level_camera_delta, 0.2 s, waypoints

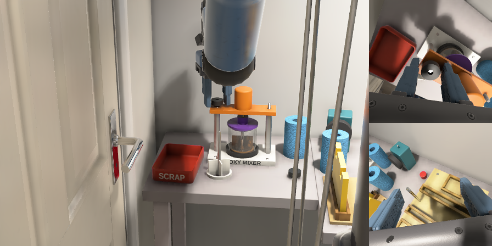R 590 471 1289, -41 63 66, 86 1 52, 94. L 72 522 1399, 0 100 0, 97 0 23, 38. Base. Camera 666, -1 38 92, 100 1 0

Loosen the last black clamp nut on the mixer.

R500500500 L500499499500500500462
